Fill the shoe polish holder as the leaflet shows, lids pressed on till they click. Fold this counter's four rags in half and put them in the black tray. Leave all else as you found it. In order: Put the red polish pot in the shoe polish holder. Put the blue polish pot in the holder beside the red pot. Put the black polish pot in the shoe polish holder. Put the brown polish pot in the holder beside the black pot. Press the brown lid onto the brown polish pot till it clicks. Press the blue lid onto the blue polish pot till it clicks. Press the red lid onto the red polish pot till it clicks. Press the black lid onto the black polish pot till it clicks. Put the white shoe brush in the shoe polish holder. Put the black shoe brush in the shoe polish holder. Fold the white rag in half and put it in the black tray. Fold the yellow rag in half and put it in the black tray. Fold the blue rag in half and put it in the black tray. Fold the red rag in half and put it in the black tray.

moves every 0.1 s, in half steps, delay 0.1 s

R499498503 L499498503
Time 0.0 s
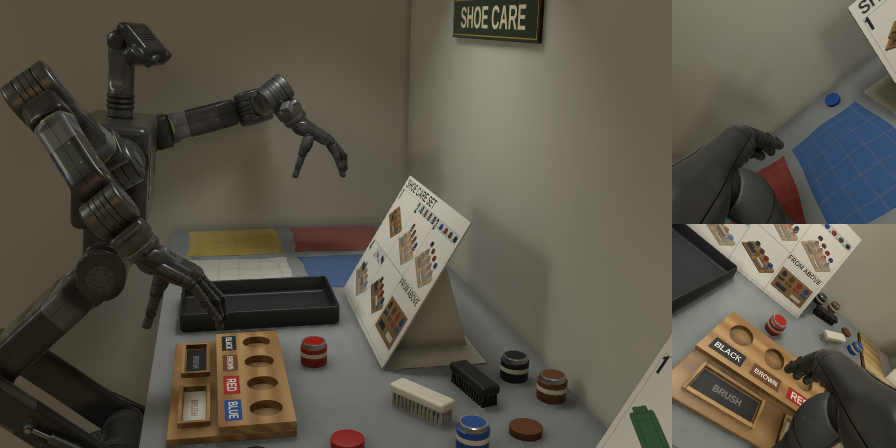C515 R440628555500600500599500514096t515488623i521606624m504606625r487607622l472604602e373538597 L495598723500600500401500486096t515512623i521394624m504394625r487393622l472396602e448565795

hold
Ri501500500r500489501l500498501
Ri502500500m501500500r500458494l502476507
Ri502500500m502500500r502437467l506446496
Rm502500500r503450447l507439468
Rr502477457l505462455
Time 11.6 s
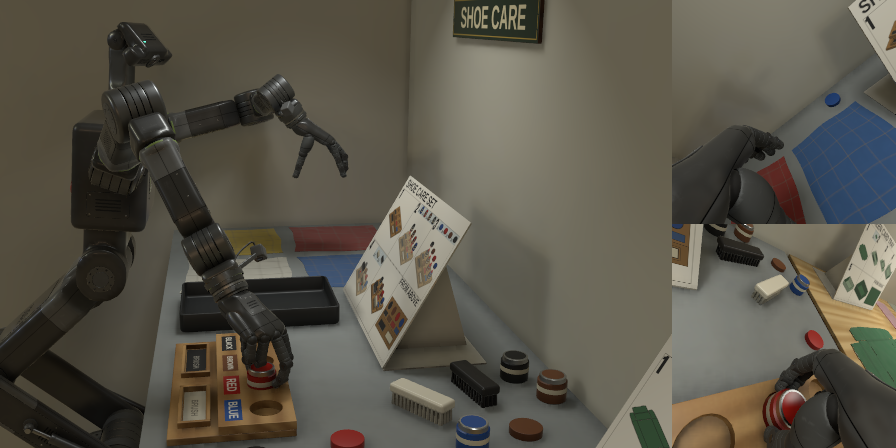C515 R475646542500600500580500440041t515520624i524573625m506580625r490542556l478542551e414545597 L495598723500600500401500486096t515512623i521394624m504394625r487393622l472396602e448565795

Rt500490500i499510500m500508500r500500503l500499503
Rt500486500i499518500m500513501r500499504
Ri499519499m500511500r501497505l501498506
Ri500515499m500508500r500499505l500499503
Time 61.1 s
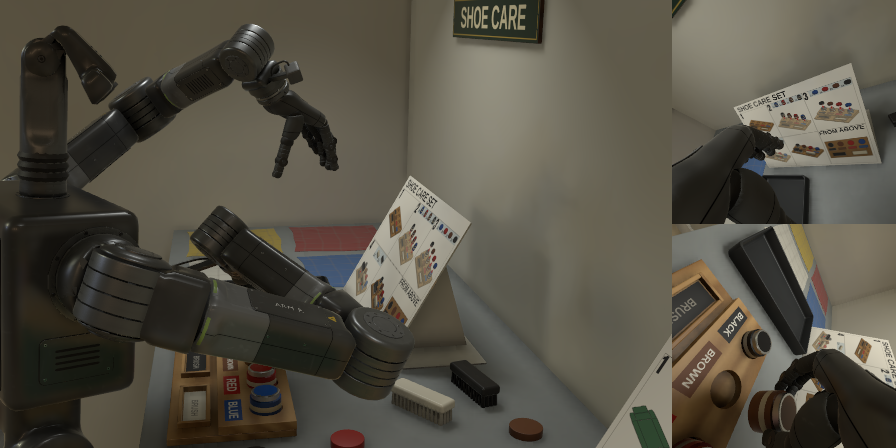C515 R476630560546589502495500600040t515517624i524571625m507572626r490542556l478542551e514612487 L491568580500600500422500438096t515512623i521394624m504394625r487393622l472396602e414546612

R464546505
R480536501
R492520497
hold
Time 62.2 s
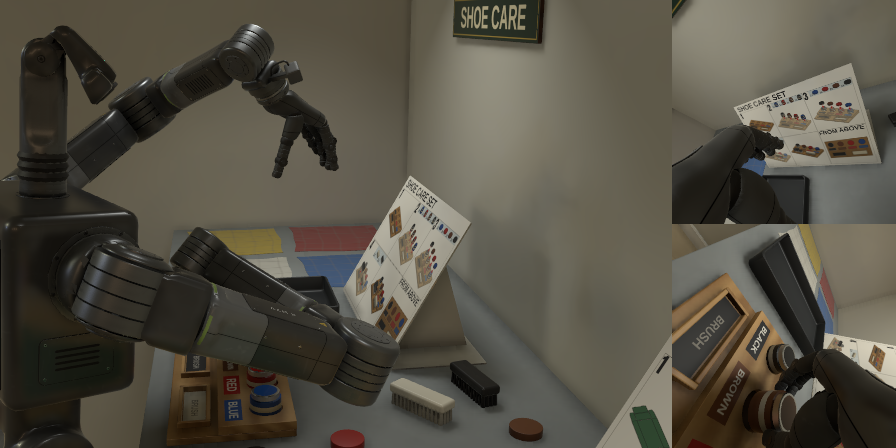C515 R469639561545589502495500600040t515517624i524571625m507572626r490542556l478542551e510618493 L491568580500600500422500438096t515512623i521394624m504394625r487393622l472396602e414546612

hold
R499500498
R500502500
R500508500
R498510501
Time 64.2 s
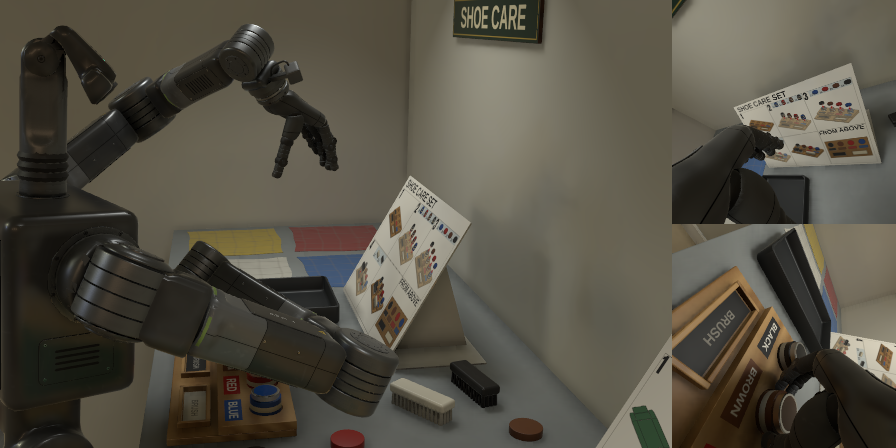C515 R470644561545589502495500600045t515514625i524574625m507575626r490542556l478542551e510621490 L491568580500600500422500438096t515512623i521394624m504394625r487393622l472396602e414547612

Rt500492499i500510500m500510499r500499504l501497503
Rt500494500i500509500l500499504
Rt500497500i500506500r500499507l501498504
Rl501499505
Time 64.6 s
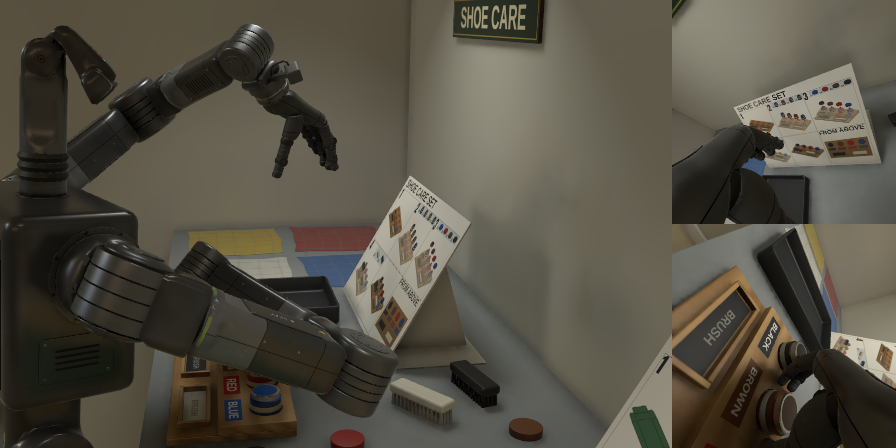C515 R470645561545589502495500600062t515507624i524584625m507585625r490541560l478540554e510621490 L491568580500600500422500438096t515512623i521394624m504394625r487393622l472396602e414546612

Rt500501500r500500504
Rr500500502
Rr500500502l500500502
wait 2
R499490498
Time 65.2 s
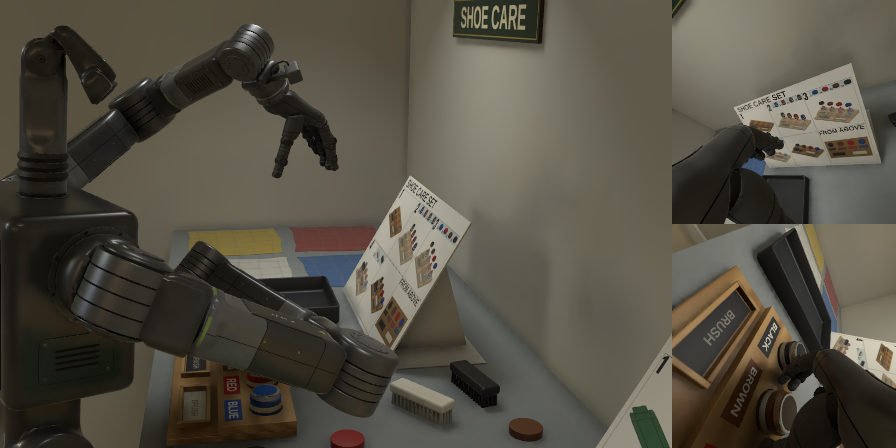C515 R470645561545589502495500600062t515508624i524585625m507585625r490540566l479539559e510621490 L491568580500600500422500438096t515512623i521394624m504394625r487393622l472396602e414546612

R500480500
R500464500
R500452500
R502442499
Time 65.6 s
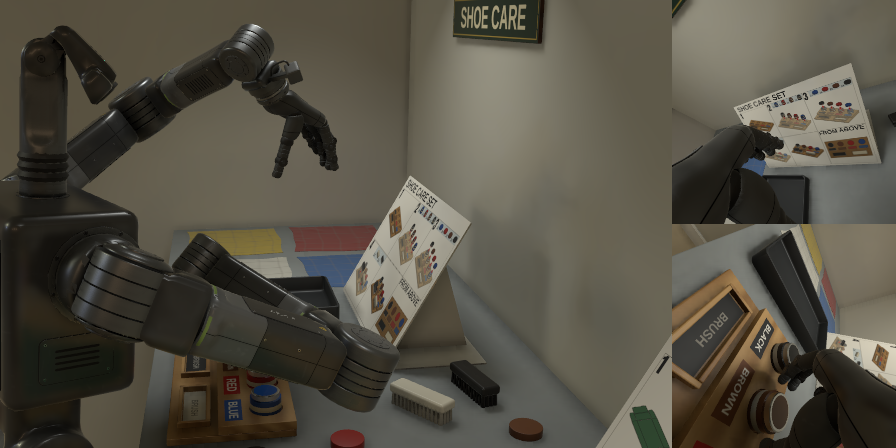C515 R470640562545589502495500600062t515508624i524585625m507585625r490540566l479539560e510619491 L491568580500600500422500438096t515512623i521394624m504394625r487393622l472396602e414546612

R502444499e509466518
R502454499
R499468498
R499484498
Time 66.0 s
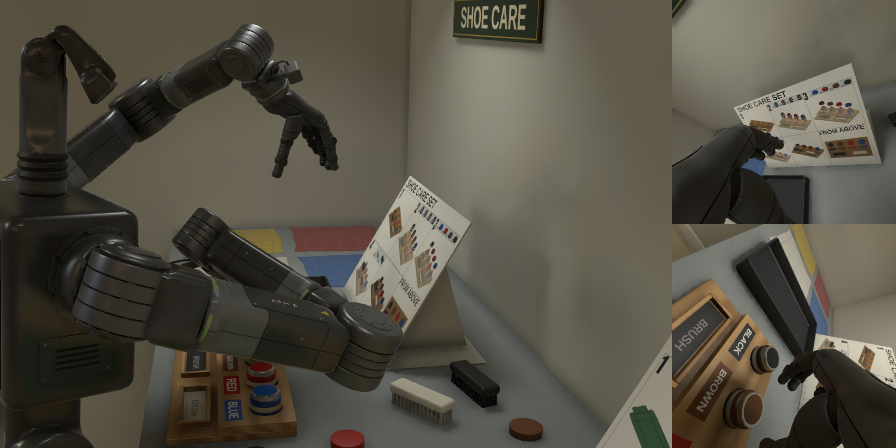C515 R470631562545589502495500600062t515508624i524585625m507585625r490540566l479539560e511613495 L491568580500600500422500438096t515512623i521394624m504394625r487393622l472396602e414546612

hold
hold
R511498494501502502500
R526498489501504506500
R551496476501508511500
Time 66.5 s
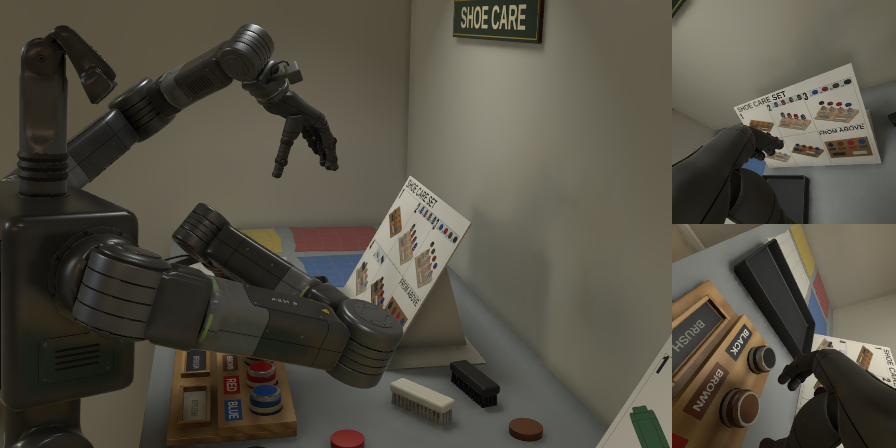C515 R471629561545589502495500600062t515508624i524585625m507585625r490540566l479539560e512612495 L491568581500600500422500438096t515512623i521394624m504394625r487393622l472396602e414546612

R572496465501512515500
R587496460502514517500
R592498457501514520500
R592498457501516520500
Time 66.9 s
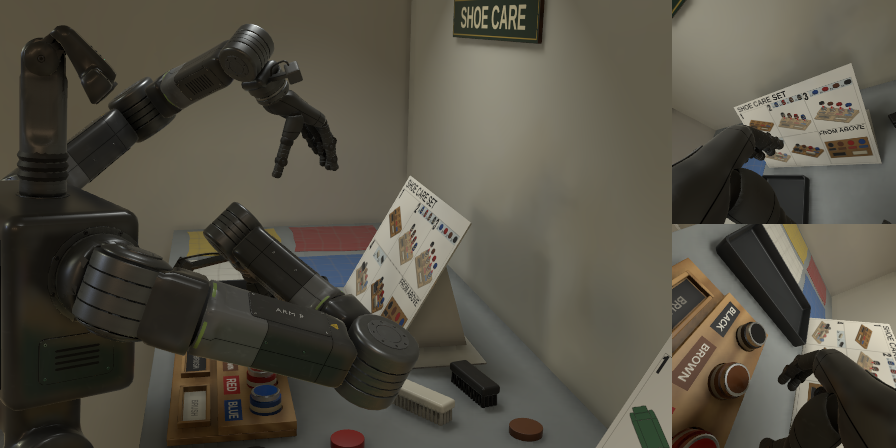C515 R483629556537593500502499600062t515508624i524585625m507585625r490540566l479539560e516613479 L491568580500600500422500438096t515512623i521394624m504394625r487393622l472396602e414546612

R592496459501516520500
R593496459501516520500
R593496459503516519500t500497500i500503500m500503500
R592498457502516517500t500495500i500505500m500505500
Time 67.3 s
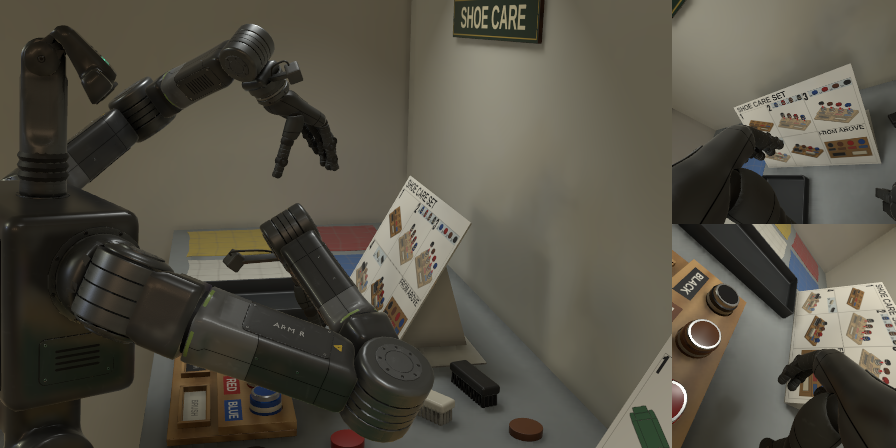C515 R501629547524597498512499599062t515508624i524585625m507585625r490540566l479539560e518612459 L491568580500600500422500438096t515512623i521394624m504394625r487393622l472396602e414546612

R591500458501516515500
R591500458502516512500
R588502457502516508500e489480440
R587502455503516505500e490480449
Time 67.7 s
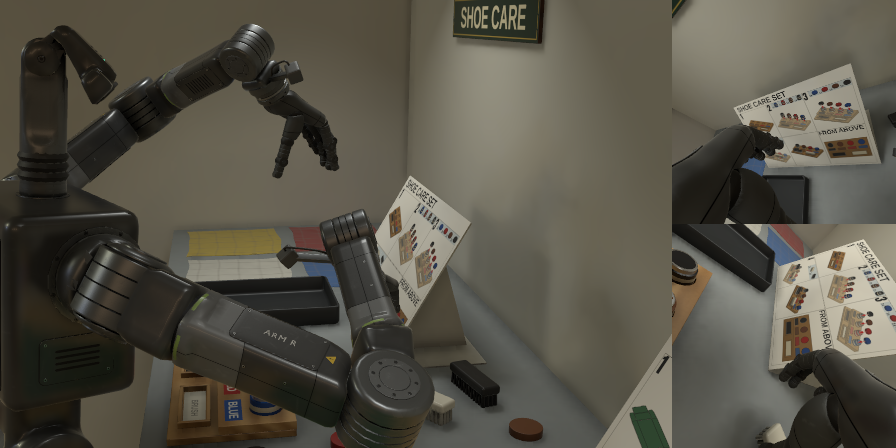C515 R519630539512599497523500597071t515504624i524590625m507590625r490540566l479539560e516609444 L491568580500600500422500438096t515512623i521394624m504394625r487393622l472396602e414546612

R587504455503516505500e490482454
R587504455503516505500
R588504457503516505500
R588504457502516504500
